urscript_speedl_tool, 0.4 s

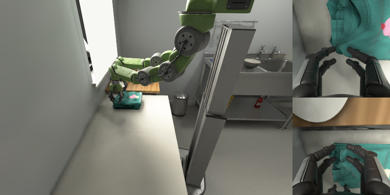R -223 624 1133, -6 100 0, 100 6 -2, 26, tips 18 -21 147, 18 21 146, -18 21 146, -18 -21 146. L -235 625 959, -6 100 0, 100 6 -2, 27, tips 19 21 146, 18 -21 147, -18 -21 147, -18 21 146. Base. Camera 711, 0 53 85, 100 -1 0

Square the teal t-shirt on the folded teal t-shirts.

speedl(in_tool([0.003, 0.003, 0.034, 0.00, 0.00, 0.00]), a=5) # right
rq_move(202) # right
set_thumb([0.000, 0.000, 0.000]) # right
set_index([0.000, 0.000, 0.000]) # right
set_middle([0.000, 0.000, 0.000]) # right
set_ring([0.000, 0.000, 0.000]) # right
speedl(in_tool([0.000, 0.000, 0.040, 0.00, 0.00, 0.00]), a=5) # left
rq_move(202) # left
set_thumb([0.000, 0.000, 0.000]) # left
set_index([0.000, 0.000, 0.000]) # left
set_middle([0.000, 0.000, 0.000]) # left
set_ring([0.000, 0.000, 0.000]) # left
set_base([0.000, 0.000, 0.000])
